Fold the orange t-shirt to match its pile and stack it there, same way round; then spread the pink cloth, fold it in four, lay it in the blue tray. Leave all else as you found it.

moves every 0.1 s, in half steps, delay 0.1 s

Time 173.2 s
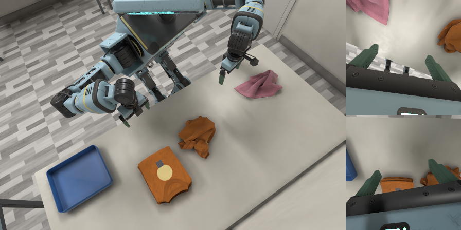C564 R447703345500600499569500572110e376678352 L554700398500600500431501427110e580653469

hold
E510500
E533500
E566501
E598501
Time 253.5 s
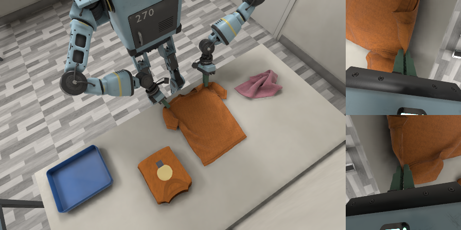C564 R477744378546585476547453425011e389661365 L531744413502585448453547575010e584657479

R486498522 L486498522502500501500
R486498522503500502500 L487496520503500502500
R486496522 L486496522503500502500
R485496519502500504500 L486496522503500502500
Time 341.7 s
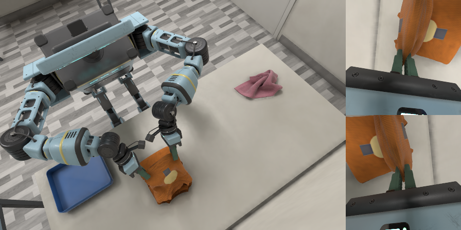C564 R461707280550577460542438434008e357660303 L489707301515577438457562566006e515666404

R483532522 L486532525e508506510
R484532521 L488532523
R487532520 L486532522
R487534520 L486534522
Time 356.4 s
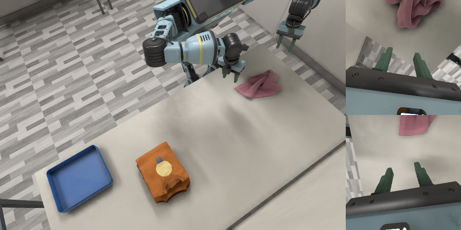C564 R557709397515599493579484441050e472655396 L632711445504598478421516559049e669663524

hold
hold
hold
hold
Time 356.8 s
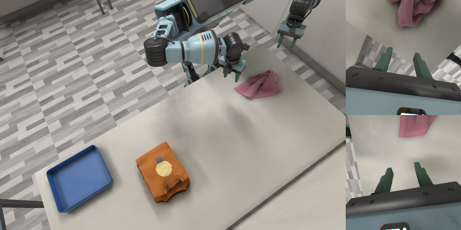C564 R558709397515599493579484441050e473655397 L633711446504598478421516559049e670663524

E499500
E485502
E459506
E425511
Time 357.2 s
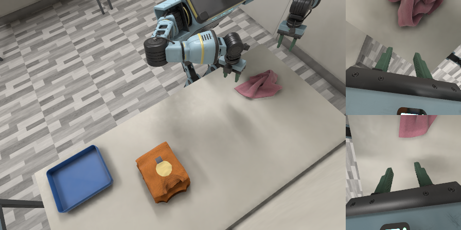C564 R558709397515599493579484441050e473655397 L633711446504598478421516559049e670663524

E394515
E373518
E365519
E373519
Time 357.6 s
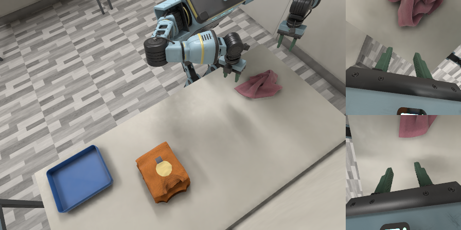C564 R558709397515599493579484441050e473655397 L633711446504598478421516559049e670663524

E394516
E428511
hold
hold
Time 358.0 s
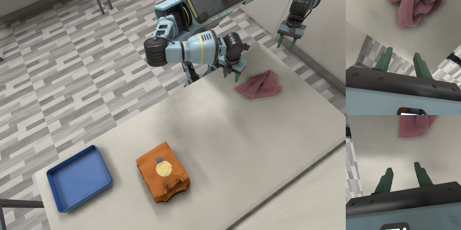C564 R558709397515599493579484441050e473655397 L633711446504598478421516559049e670663524

hold
hold
hold
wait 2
R515526510503510502490
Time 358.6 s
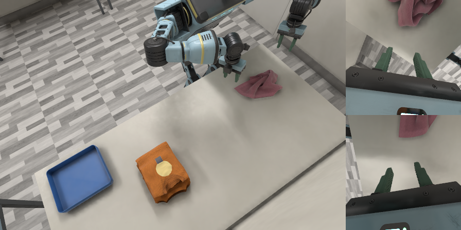C564 R558709397515599493579484441050e473655397 L633711446504598478421516559049e670663524

R530554520507520504500
R535566523508524503500
R533562522508524503500
R532560524508524503500
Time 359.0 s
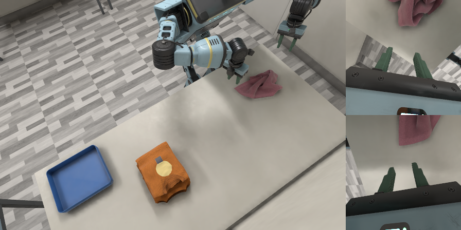C564 R564720401512599496570489429040e480657395 L633711446504598478421516559049e670663524

R534562525505524503500e551516495
R532564524505522503500e550518497
R530562520506520502500e547524497
R522566514504512501500e534530496
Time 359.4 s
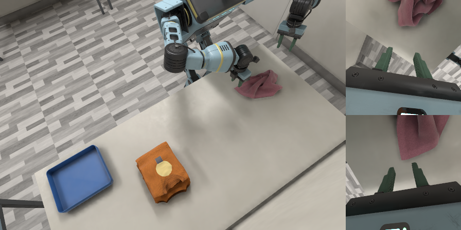C564 R571734406509600498557494418040e492662394 L633711446504598478421516559049e670663524

R512566508e522530495
R504542505
hold
R500500500
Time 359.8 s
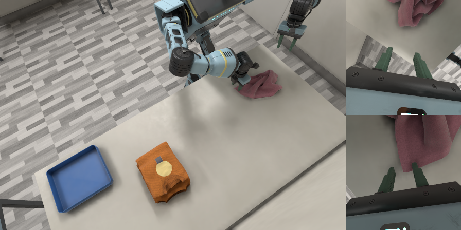C564 R574745408509600499554495416040e497667393 L633711446504598478421516559049e670663524

hold
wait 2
R500506500
R499512502
R501514503
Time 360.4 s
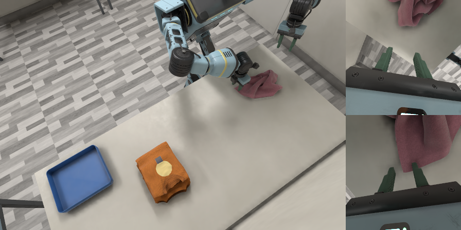C564 R574745408509600499554495416040e497668393 L633711446504598478421516559049e670663524

R501512503
R500508500
hold
hold
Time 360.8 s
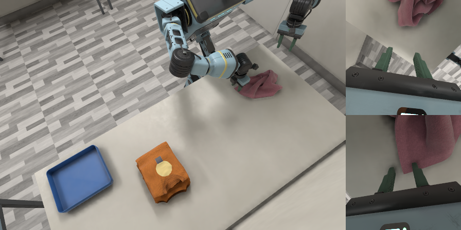C564 R574747408509600499554494416040e498669393 L633711446504597478421516559049e670663524

R501504498502500501496
R502504497
R503504495502500501496
R503504495
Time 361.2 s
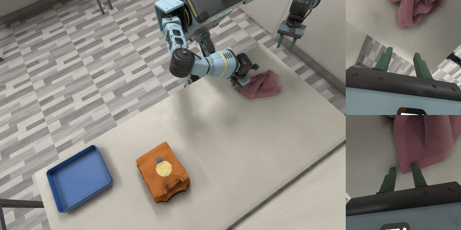C564 R574747408509600499554495416032e498669393 L633711446504598478421516559049e670663524

R503504495500500500496
R504504493
R504504493500500500496
R502504494
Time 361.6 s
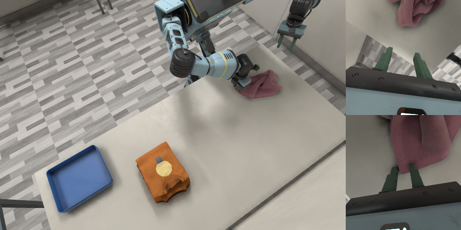C564 R575747406509600499554494416024e498669393 L633711446504598478421516559049e670663524

R502504494502500501496
R503504495
R503504495500500500496
R504504493
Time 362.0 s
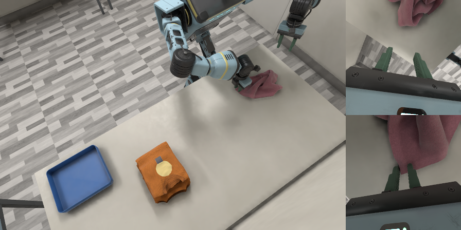C564 R576747405509600499554495416017e499669393 L633711446504598478421516559049e670663524

R502504497500500500496
hold
R500504500502500501496
hold
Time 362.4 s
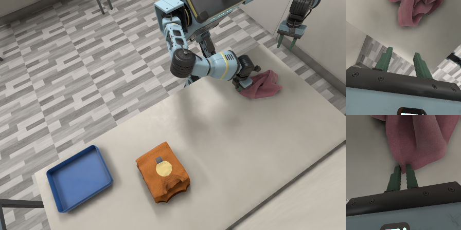C564 R576747405509600499554494416010e499670393 L633711446504598478421516559049e670663524

R500504500499500502497
hold
R497504501500500500497
hold
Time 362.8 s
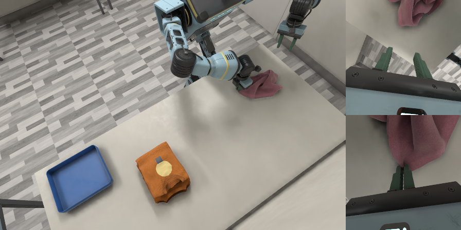C564 R576747405509600499554494416004e499669393 L633711446504598478421516559049e670663524

hold
R490492493 L486506496503512502490
R477482487 L473514490508522503500
R470478483 L470518487508522503500
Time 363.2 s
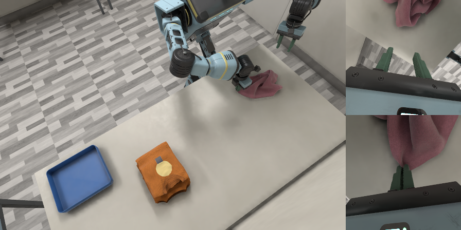C564 R575746404509600499554495416004e498669393 L631712445501598480425514564040e670663523

R469482482 L472518489505520503500
R468488484 L473518490503516502500
R468492484 L473520490503512502500
R463494483 L473520490502512504500
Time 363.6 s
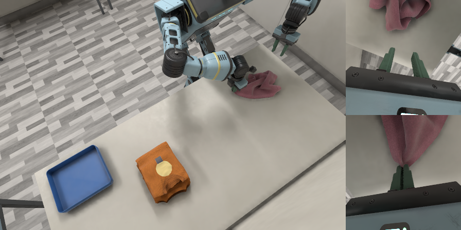C564 R568742400509600499554495416004e490668392 L625716443497599484434510574039e668665517

R463494483e463492502 L473520490502512504500
R464494481 L475518491502512504500
R464494481 L475518491502512504500
R464494481 L475520491502512501500e489500476
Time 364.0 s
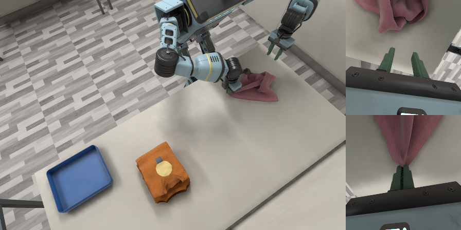C564 R559741396509600499554495416004e481667392 L619721441493599486441507580039e667668512

R468496484 L475520491502512501500
R479496491 L486510493
hold
hold
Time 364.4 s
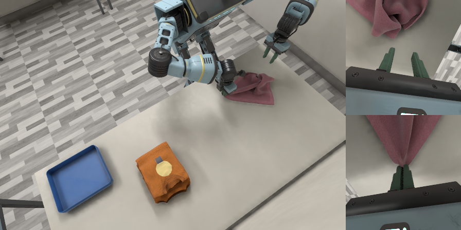C564 R554740394509600499553495416004e474667393 L615724439491599488446506584039e665668508

hold
hold
hold
L492508497497512501490
L483516493494524498500
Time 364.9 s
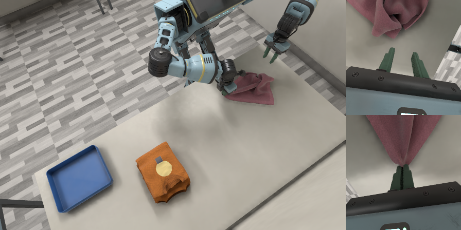C564 R554740394509600499553495416004e475667393 L615724439491599488447506585039e665668508

L479518491492528497500
L482518491492528497500
L482518491492526497500
L481518492492526497500
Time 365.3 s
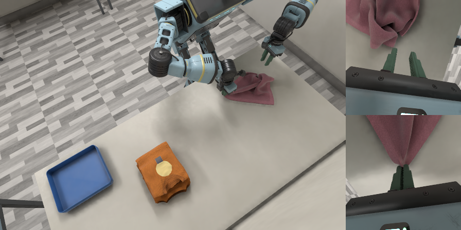C564 R554740394509600499554495416004e475667393 L611728437490598484466511593029e665671506

L479516491491528499500
L479516491491528499500
L481518492492526497500e495506489
L484520492492524497500
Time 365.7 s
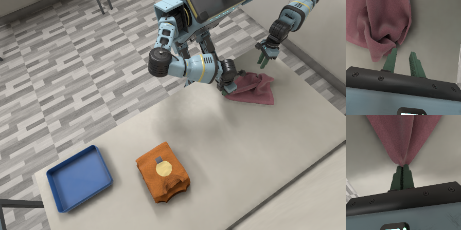C564 R554740394509600499554495416004e475667393 L607732435488597481486518597029e664674504

L488534490494516498500
L490546489
L494534494
hold
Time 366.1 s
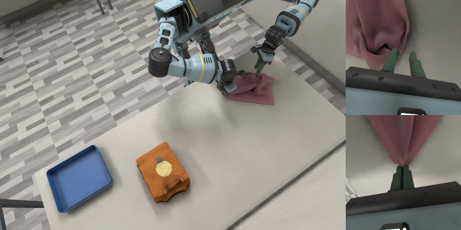C564 R554740394509600499553495416004e474667393 L604740433487597479496521598029e663678501

L500500500
hold
L500502500
L497508501
L493516503
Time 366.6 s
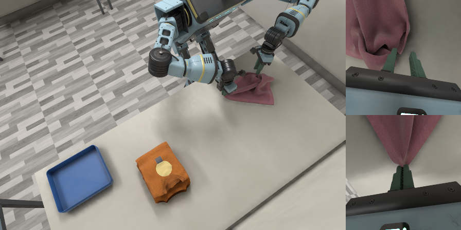C564 R554740394509600499553495416004e474667393 L604740433487597478496521598029e663679501

L493518503
L494518498
L495520497
L497520498
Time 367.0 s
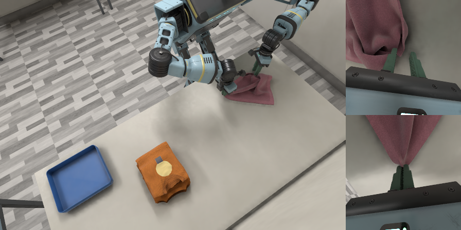C564 R554740394509600499553495416004e474667393 L603744433487597479496521598029e663681500

L499512497
hold
hold
hold
L501502498500500500496
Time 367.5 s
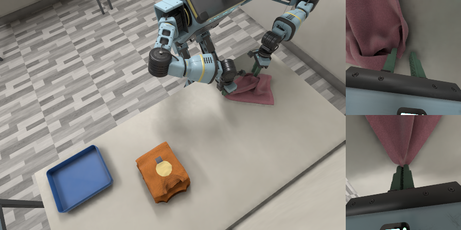C564 R554740394509600499554495416004e475667393 L602746432487597479496521598030e662682499

L501504496
L500504493500500500496
L500504493
L502504494500500500496
